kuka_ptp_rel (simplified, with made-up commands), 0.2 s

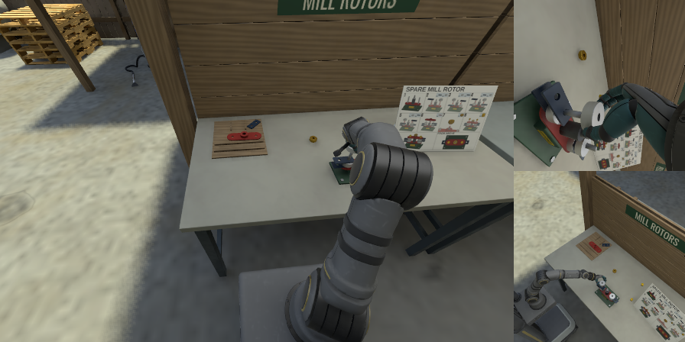R joints 27 26 2 94 -39 16 -4, 555 -280 158, -1 -57 -82, 100 0 -1, 42, tips 12 12 104, 17 68 105, 2 67 105. Torso joints 550. Base. Head -6 49. Camera 18 150 670, 66 -6 -75, -10 -100 0

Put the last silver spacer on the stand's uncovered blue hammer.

PTP_REL {A1 -0.03, A2 0.33, A3 -0.20, A4 -0.07, A5 -0.05, A6 -0.31, A7 0.04}
GRIP(27.9)
